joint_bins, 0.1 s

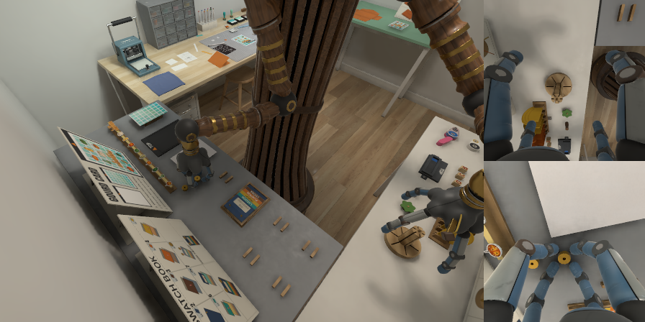R joints -79 26 134 120 -18 -100 -142, 350 -437 20, 0 0 -100, 18 98 0, 38, tips 0 -29 179, 29 0 179, 0 28 179, -29 0 179. L joints 55 54 -82 102 56 -103 130, 661 284 213, 0 0 -100, 0 -100 0, 195, tips 0 110 179, 110 0 179, 0 -110 179, -110 0 179. Torso joints 505. Base. Camera 927 -275 859, -62 3 -78, 1 100 3

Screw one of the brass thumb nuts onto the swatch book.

128 128 128 128 128 128 128 35 128 133 128 124 128 128 128 124 128 133 128 128 128 128 128 128 128 128 128 255 128 128 128 128 128 128 128 128 128 128 128 128 128 128 128 128
